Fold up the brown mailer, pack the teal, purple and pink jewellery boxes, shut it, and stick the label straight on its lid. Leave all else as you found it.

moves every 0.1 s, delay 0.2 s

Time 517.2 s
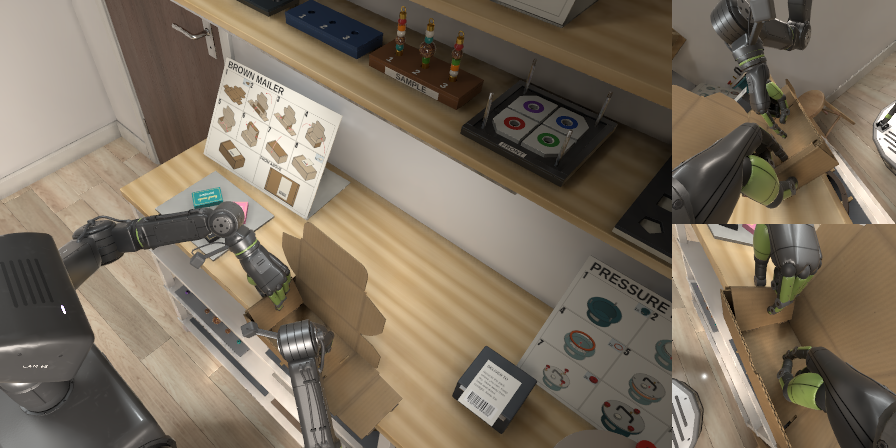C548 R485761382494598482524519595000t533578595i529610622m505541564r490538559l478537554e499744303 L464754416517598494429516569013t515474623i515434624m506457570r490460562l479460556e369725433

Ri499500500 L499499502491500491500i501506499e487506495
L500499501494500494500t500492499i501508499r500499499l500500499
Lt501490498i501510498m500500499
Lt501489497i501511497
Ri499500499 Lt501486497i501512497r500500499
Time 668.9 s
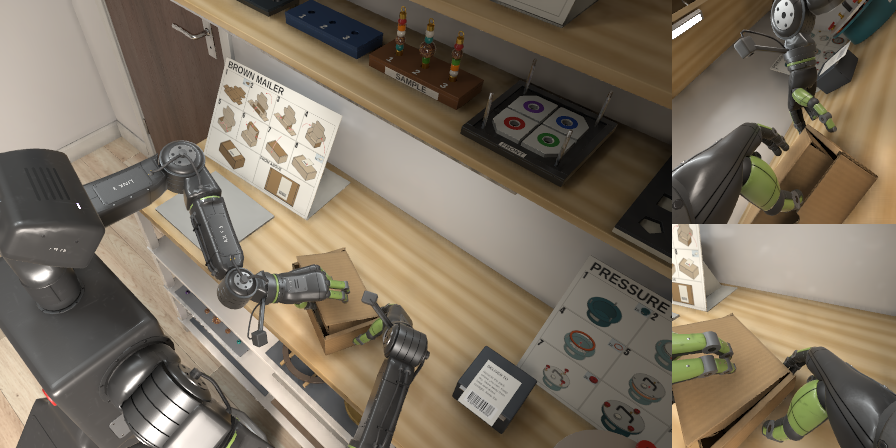C548 R521753398448582523561517577076t515501624i523592625m506592625r490541566l478539559e500729301 L496742409537588530409540494058t515490624i524418625m506418625r490460566l479461560e418687457

R495499501 L503500502494503510500t503489500
R496499501i502489501 L501498501496501506500m500498500
R497499501i502490501 L499498499497500504500t502492500i500496500m500496500
R498499502i502492500 L498498499497499503500t501492500i500498500m500498500
R498499502 L497499500498499504500t501497501i501495500m500495500
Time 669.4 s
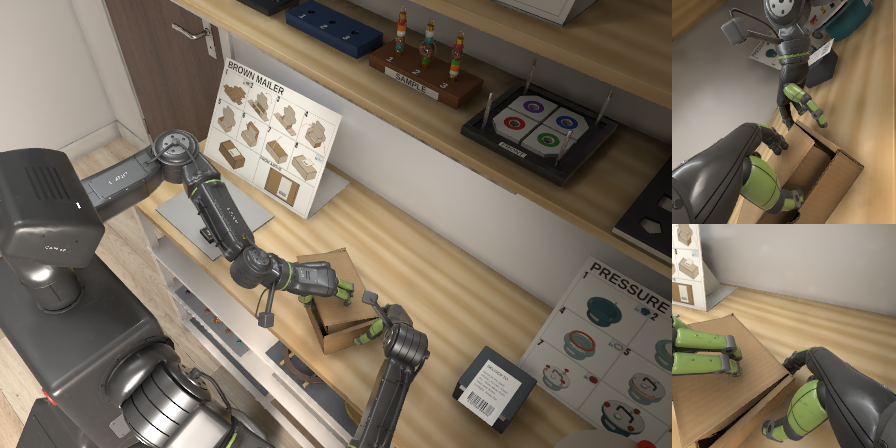C548 R521753398447582523561518577074t515501624i524588626m506592625r490541566l478539559e500729302 L496743409521596519403522495060t517490624i523414625m506415625r490460566l479461560e417682458

R499499502i501495500 L497499500498499504500t501496500i501498500m500499500
Ri501497500 L497499500498499504500t500502501i501494500m500494500
Ri501499500 L497499500498499504500i501497500m500498500
Ri501501500 L497500499498499504500t499508500i501493500m500494500
Ri501502500 L497499499497499504500t498507499i500496500m500497500
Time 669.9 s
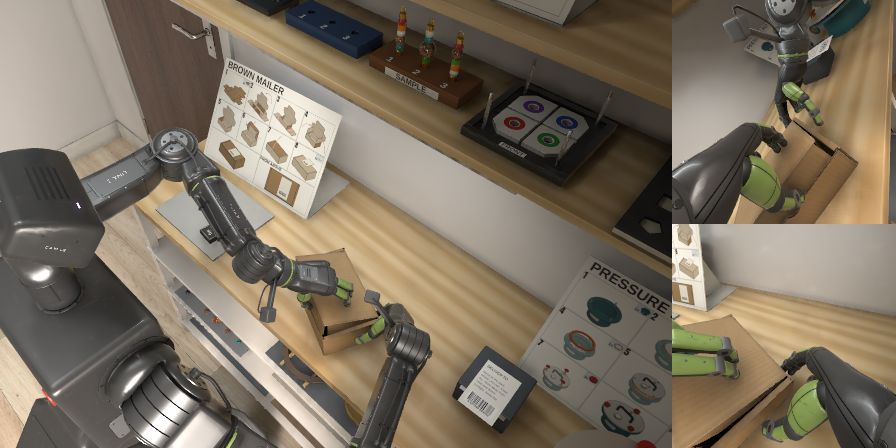C548 R521753398447582522560518578073t515501624i525585626m506592625r490541566l478539559e500730303 L495743409514598515401515493068t517492625i524407625m507410625r490460566l479461560e417681458

Ri500503500 L496500499497499505500t498511499i500492499m500493500
Ri500503500 L496500500498499505500t499507499i500496499
Ri499503500 L496500500498499505500t500508499i500493499m500492500
Ri499503499 L496501500498499505500m500494501
L497505499497499504500t500503500i500498500m500495501
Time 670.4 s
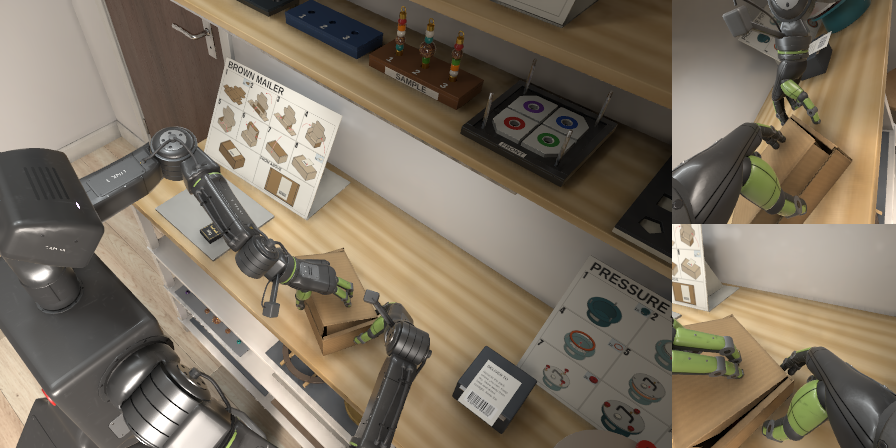C548 R521753398447582522560518578075t515501624i525589626m506592625r490541566l478539559e500730303 L493743408506599511401507490090t515504624i524397624m506400625r490460566l479461560e417680458

L497509499497498502500i500501501
L497513499496498502500i500502501m500501500
L497514499496498502500i500504501e501507500
L498510500i500504501m501503501
L497507500499499502500m501504501
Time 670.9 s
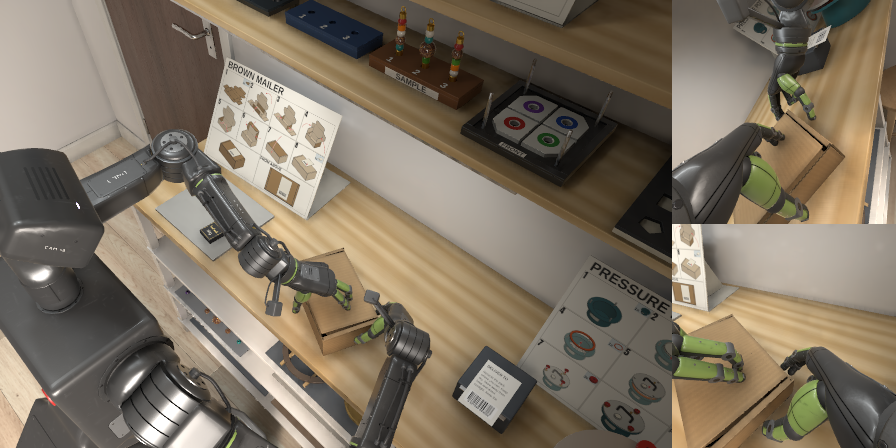C548 R521753399447582522560518578076t515501624i524591625m506592625r490541566l478539559e500730303 L492747408503600505401503486096t515507624i524397625m506395624r490460566l479461560e417683458

Li500502500m501505502
Li500503500
Lm501506502
Lm501507502
R501498500 L494503502499500502500
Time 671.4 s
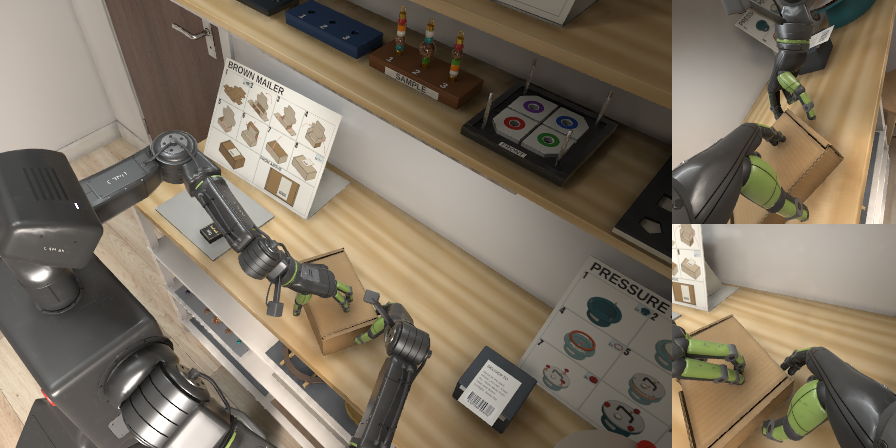C548 R521753398447582522560518578076t515501624i524591625m506592625r490541566l478539559e500730303 L493747408504600505401504485094t515507624i524400625m506396624r490460566l479461560e416683458

R509496500 L485493507499501498500m501508502
R516491496 L478484513498502495500t500498500i500501500m500505501
R519479485 L478478517498502493500t500499500m499501500
R519471476500500498500t500502500i500499500m500498500 L481481518499503494500t500498500i500502500
R517473479502500496500 L488488519500505498500t500490502i500506501m499505500r500500499l500500499
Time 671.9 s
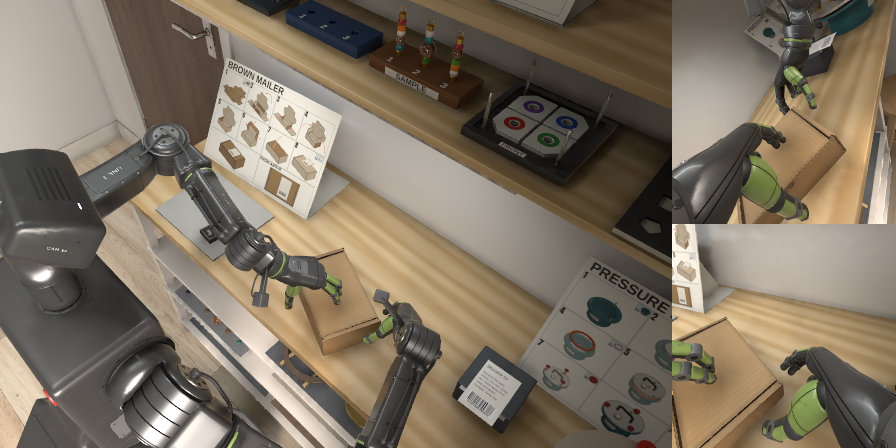C548 R529747394447582522560517578076t515501624i524591625m506592625r490541566l478539559e502727303 L485741413513599502402513488089t515505624i524401625m507401626r490460566l479461560e407682466

R515480489503499493500t500503501i500498501m500499500 L493495522500506501500t500495500i500504500m500504499r500500501l501500500e479491512
R512487501504498490500t500511501i499494501m500496500r500500499l500500499 L495498525500506502500m500504500e481490510
R510490508505498487500t500505500i500495500m500495500r500499500l501500500 L494497525500506501500t500496500i500503500r500499500l501500500
R508491511506498486500m500495500 L493496525500507501500t500501499i500501500m500501500r500499500
R508493511506498486500t499501500i500497500m500495500r500500501 L492498524500507501500t500497500i500505500m500505500
